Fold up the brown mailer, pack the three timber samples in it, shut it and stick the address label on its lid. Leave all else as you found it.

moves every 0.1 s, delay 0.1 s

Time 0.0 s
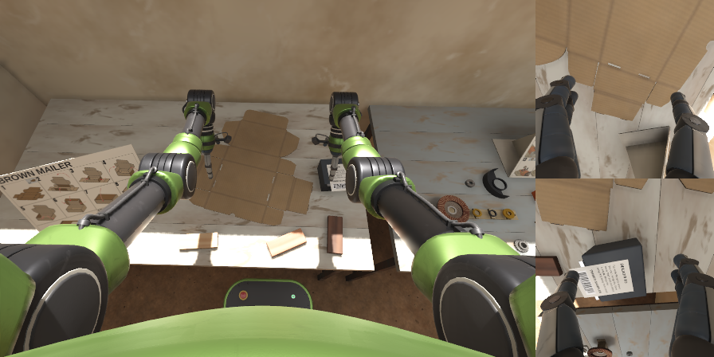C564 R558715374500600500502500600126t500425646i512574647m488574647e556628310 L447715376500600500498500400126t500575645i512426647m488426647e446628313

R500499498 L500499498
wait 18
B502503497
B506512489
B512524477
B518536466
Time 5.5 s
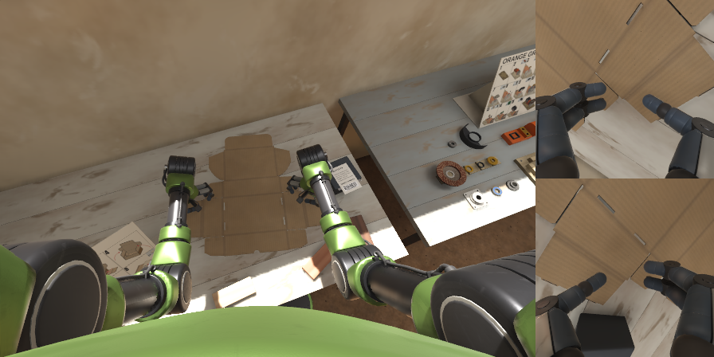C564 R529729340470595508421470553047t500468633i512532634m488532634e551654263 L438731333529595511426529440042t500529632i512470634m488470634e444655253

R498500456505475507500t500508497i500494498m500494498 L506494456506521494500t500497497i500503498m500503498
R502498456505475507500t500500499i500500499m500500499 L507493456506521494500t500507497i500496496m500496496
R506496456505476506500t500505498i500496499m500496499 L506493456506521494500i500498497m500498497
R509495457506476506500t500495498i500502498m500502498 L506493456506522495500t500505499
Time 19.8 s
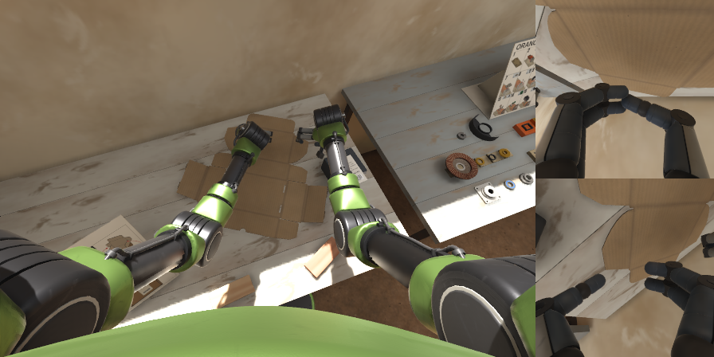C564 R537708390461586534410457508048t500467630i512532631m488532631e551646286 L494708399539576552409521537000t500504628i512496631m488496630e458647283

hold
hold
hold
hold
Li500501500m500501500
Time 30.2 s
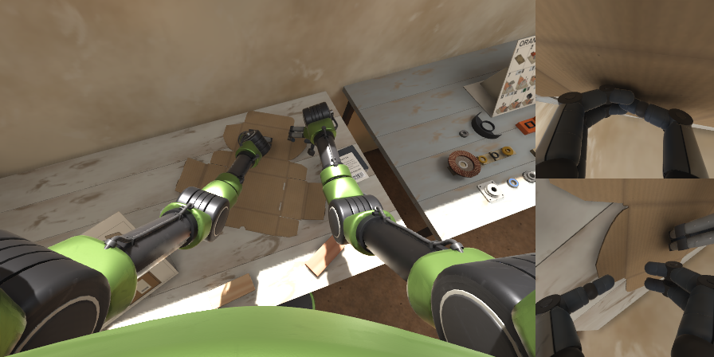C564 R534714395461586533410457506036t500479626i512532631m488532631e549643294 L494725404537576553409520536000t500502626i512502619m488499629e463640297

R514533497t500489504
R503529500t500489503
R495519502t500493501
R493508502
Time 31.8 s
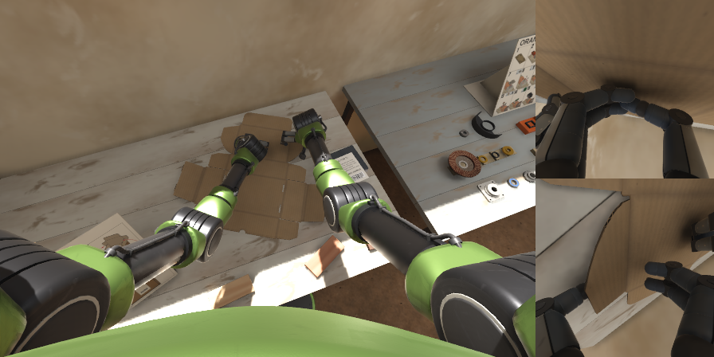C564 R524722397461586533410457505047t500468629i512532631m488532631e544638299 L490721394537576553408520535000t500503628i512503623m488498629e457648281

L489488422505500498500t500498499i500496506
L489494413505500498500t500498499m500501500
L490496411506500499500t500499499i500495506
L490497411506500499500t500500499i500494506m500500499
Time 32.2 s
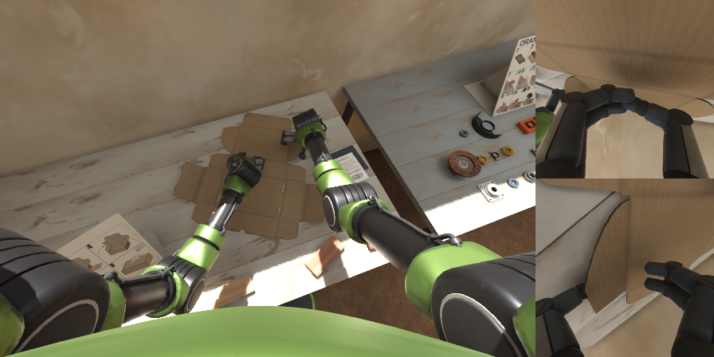C564 R524722397461586533410457505048t500467630i512532631m488532631e545638299 L486718369538573557409519535000t500504630i512503624m488497631e447655253

L490504415505500499500t500502500i500493507m500499500
L490514420505500498500
R495497500499499506500 L493524439
R489489503499497513500 L496529463
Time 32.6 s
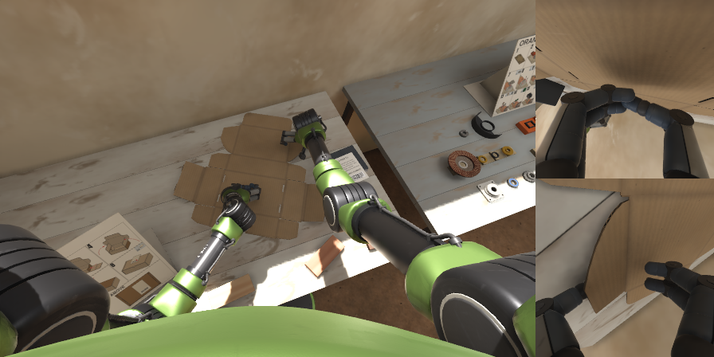C564 R523722397460585533410456505049t500466630i512532631m488532631e545638300 L483721343538569562409518536000t500505630i512503624m488496631e435654232

R486479505498496519500 L499525485i500492506
R489469506498495523500 Lt500501499
R494464502497495524500t500501499 Lm500501499
R499461499496495524500t500502499 L498512495
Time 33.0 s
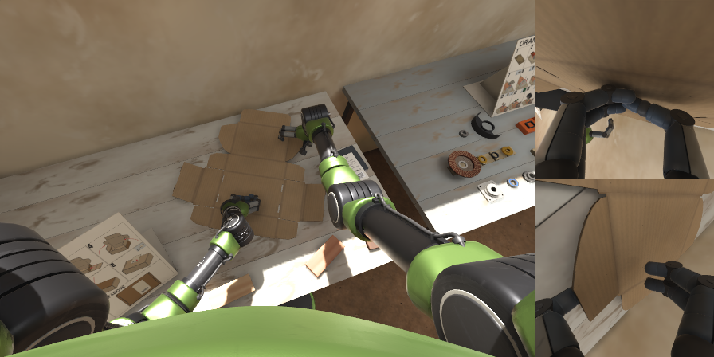C564 R519714399440575528423437502052t500463631i512532631m488532631e548637301 L484725340539568562409518537000t500505628i512503621m488496631e434654231

R500459496495497524500t500503499 Lt500500499i500492509m500502499
R501457494495498524500t500504499
R502457491495501524500t500504498
R503457487495504523500t500505498
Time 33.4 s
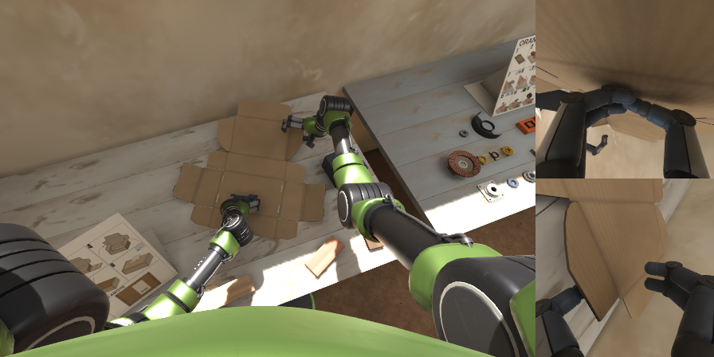C564 R519700397421557523442419505051t500464630i512532631m488532631e554638300 L484725340539568562409519537000t500505628i512503621m488497630e434654231

R503457482496507523500t500505498 Lt500500501
R502458476499509522500
R501460469502510522500t500505499 Li500491510
R499464461505511520500 Lt500501500
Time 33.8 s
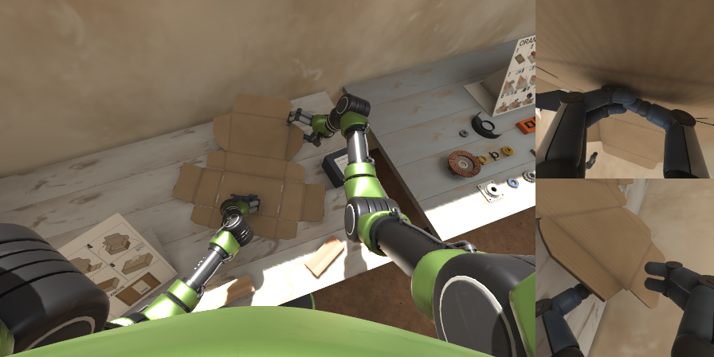C564 R520684389412534532468406511048t500467629i512532631m488532631e557645289 L484725340539568562409519537000t500505628i512503621m488497630e434654231

R496468453506511517500 Li500491509
R493472446505511511500
R489481443
R487493441
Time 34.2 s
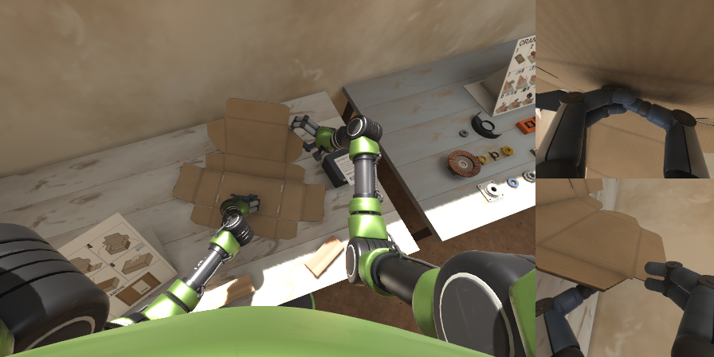C564 R518676372413522544480402509046t500469629i512532631m488532631e556653266 L484725341539568562409519537000t500505628i512503620m488497630e434654231

R484509446498496498500t500501500
R481524453496490493500
R477534463494486487500t500498501
R474539470494485484500t500497501 Li500490510
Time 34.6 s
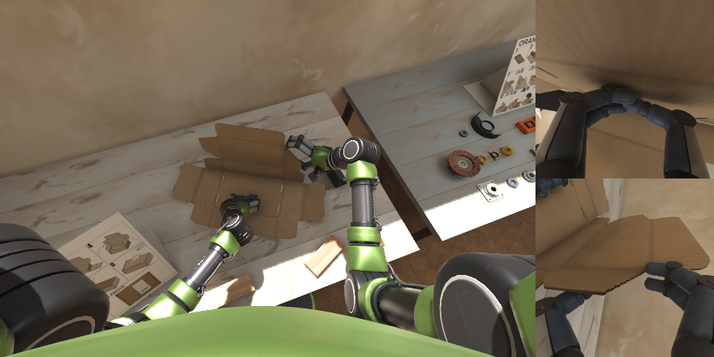C564 R513681359411528536473404510044t500472628i512534631m488532631e555655255 L484725341539568562409518537000t500505628i512504620m488497630e434654232

R471545476493485482500t500495502 Lt500501501
R469548482493485481500t500493503i500498500 L497511495500500500500i500490510
R474546488494489482500t500494503
R481546491494493483500t500495503i500494499m500498500
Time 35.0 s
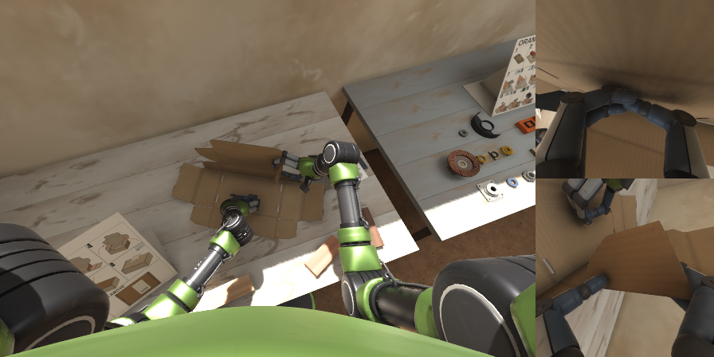C564 R505693353415548521453412509055t500467629i512541631m488537630e553655257 L483725341539568562409518537000t500506628i512504620m488497630e433654232

R486546494494496486500i500489499m500494500
R498501504500500500500t500501500i500483500m500493501 L498502503
R498497511501501503500i500481500 Lt500502500i500490509
Rt500505499i500480500m500497500
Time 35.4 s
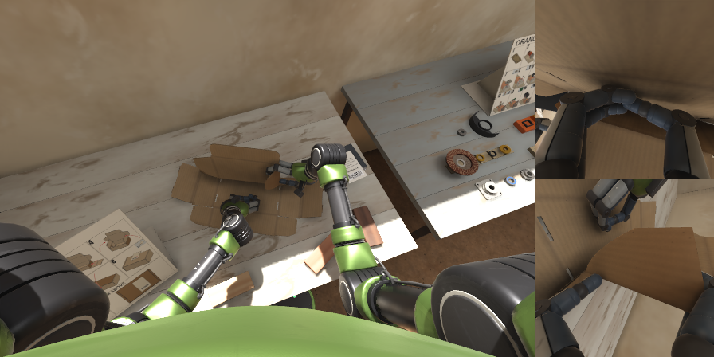C563 R505695352417552520449415509054t500463630i512536630m488530631e553655258 L483724342539569562409518537000t500505628i512503621m488497630e434654233

Ri500485500m500499500
Rt500506499i500488500m500501500 Li500490509
Rt500506499m500502500
Rm500503500
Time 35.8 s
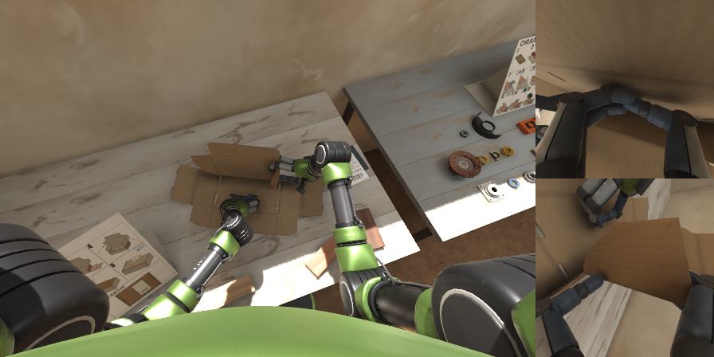C564 R505694351417552520449415508045t500466630i512528630m488529631e553655257 L483724341539568562409518537000t500506628i512503621m488497630e434654232

Rt500505499i500493500m500504500
Ri500495500
Ri500496500m500504500
Ri500496500 L500504500t500502501
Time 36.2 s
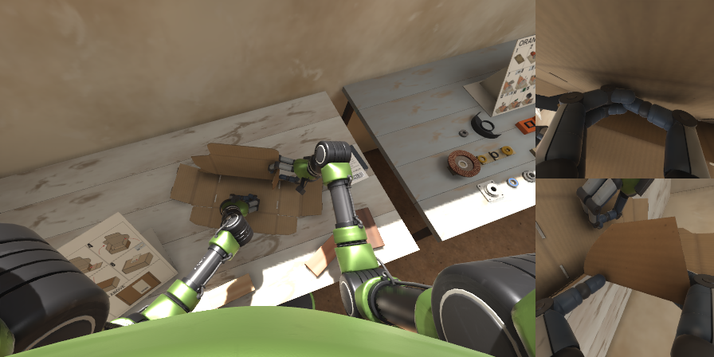C564 R505694351417552520449415508045t500467629i512529631m488531631e553655256 L483724341539568562409518537000t500506628i512503621m488497630e434654232

Ri500497500m500503500 L500507500
R501499505i500497500 L500508500i500489509
R503493512t500502500i500497500 L500508499t500503501
R506487519498500501500i500498500m500502500
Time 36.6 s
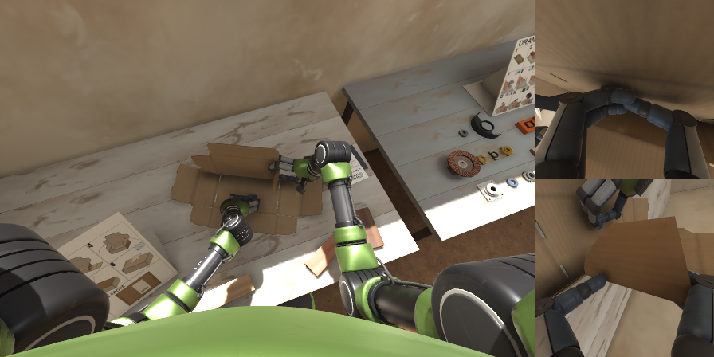C564 R505693352417552520449415508045t500469629i512529631m488532631e553655258 L483725341539568562409518537000t500506628i512503620m488497630e434654232

R507483525496500501500
R508479528493500501500i500499500
R508475530490500501500t500499500
R508473530487500501500i500503500
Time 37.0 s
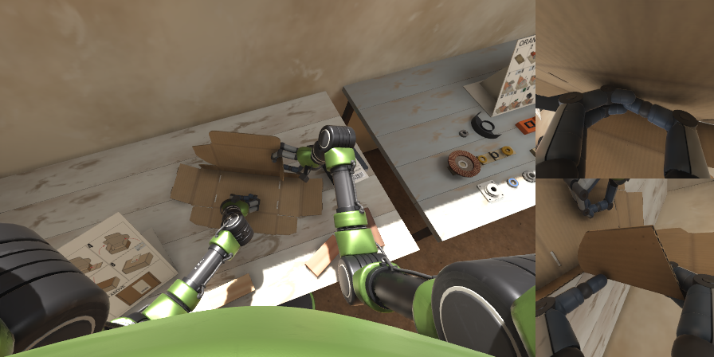C564 R508686361416552516450415516045t500469629i512528631m488534631e553653268 L483725341539568562409518537000t500506627i512503620m488498630e434654232

R510473529486500502500t500498500i500504500m500499500
R512474527486500502500t500498500
R514477523488499502500
R519480518491500501500m500499500
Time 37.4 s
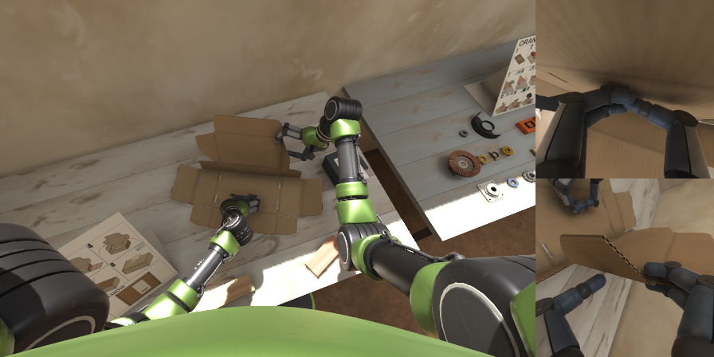C564 R511679369415552508451417527048t500467629i512532631m488533631e553647284 L483725341539568562409518537000t500506627i512503620m488498630e434654232

R525484511494500500500
R532489502500500500500 Lt500502501
R538494493507500499500
R533498489510500499500
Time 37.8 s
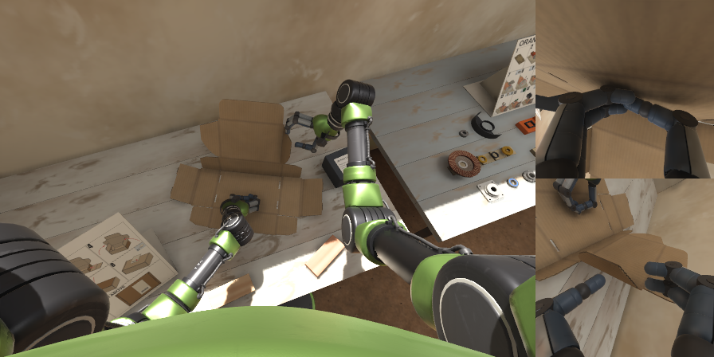C564 R521674371415552507452418529048t500467629i512532631m488532631e556646287 L483725341539568562409518537000t500506627i512503620m488498630e434654231

R520499491508500499500
R508500496
hold
hold
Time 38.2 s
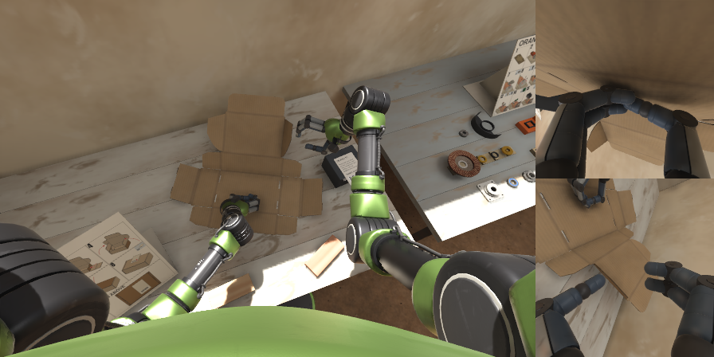C564 R526674369416552511451416523048t500467629i512532631m488532631e558648284 L483725341539568562409518537000t500506627i512503620m488498630e434654232

hold
hold
R500500500500499499500t500501500i500499500m500499500
R499501506501496494500t500505500i500495500m500495500 L500510499
R497502513502493488500 L500512499
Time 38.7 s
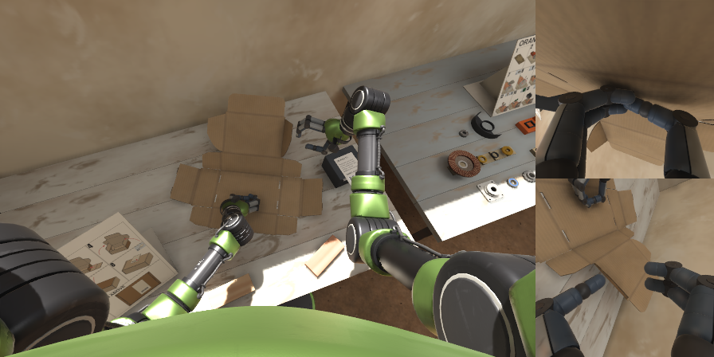C564 R526674370416554510449417523046t500468629i512531631m488531631e557647284 L483725341539568562409518537000t500506627i512503620m488498630e434654232

R496503519503490483500t500505500i500495500m500495500
R495503521504489481500t500504499i500497499m500497499
R496504522504489481500t500501500i500499500m500498500 Lt500496498i500494510m500504498
R496504522504489481500 Lt500490494i500498508m500508495
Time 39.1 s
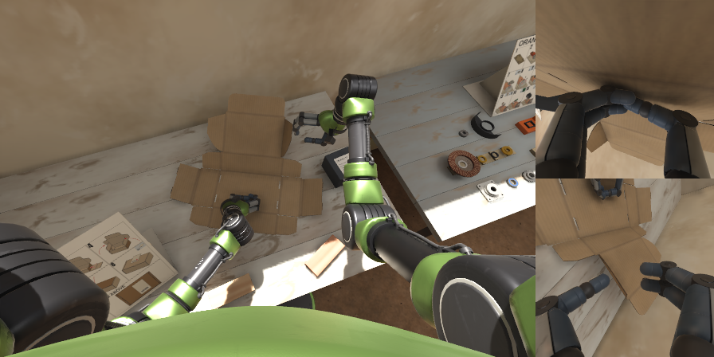C564 R525676376428569503432428512036t500473629i512526630m488527630e554643293 L484725341539568562409518537000t500506627i512503619m488498630e434654232

R496504522504489481500 Lt500488492i500500507m500509494
R496503521504489480500 Lt500489492i500501507
R495503521504489480500 Lt500489492
R495505521504489481500 Lt500489493
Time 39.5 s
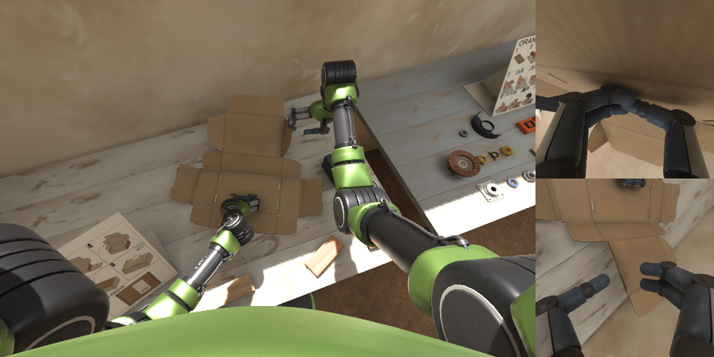C564 R524678384447585497415447498036t500473629i512526631m488526631e549638300 L484725341539569562409518537000t500503626i512503618m488500629e434654232

R492511519503490482500
R490519516503491484500t500504500i500496500m500496500 Li500502507
R486531510501493489500t500505500i500495500m500495500 Lt500491494i500501508m500506496
R484538505i500495500m500495500 Lt500495497i500498510m500503498
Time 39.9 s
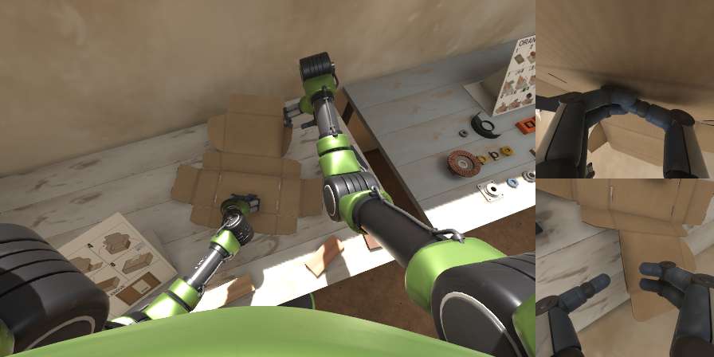C564 R521683389461592495409460489031t500475629i512524631m488524631e543634305 L484725341539569562409518537000t500503626i512503618m488500629e434654232

R486537501t500505500i500495500m500495500 Lt500499500i500496511m500499500
R489528500500500499500t500505500i500495500m500495500 Lt500502501i500493511m500497501
R493517499t500505500i500495500m500495500 Lt500502501i500493511
Rt500505500i500495500m500495500
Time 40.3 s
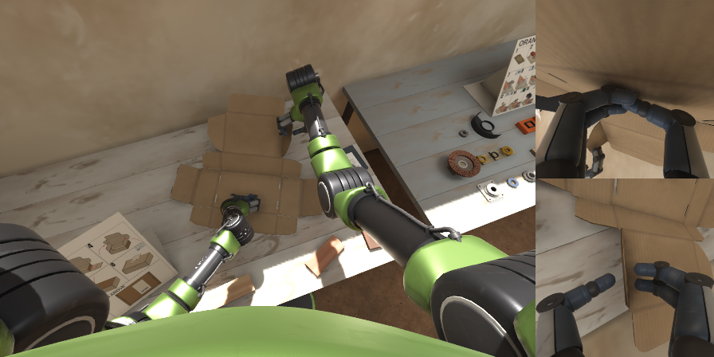C564 R517694389463593494408462488020t500481629i512518631m488518631e541632306 L484725341539569562409518537000t500505627i512503619m488497630e434654232

Rt500505500i500495500m500495500 Lt500498499i500495511m500501499
Rt500505500i500495500m500495500 Lt500492495i500498509m500506496
Rt500505500i500495500m500495500 Lt500487491i500502507m500510494
Rt500505500i500495500m500495500 Lm500509494
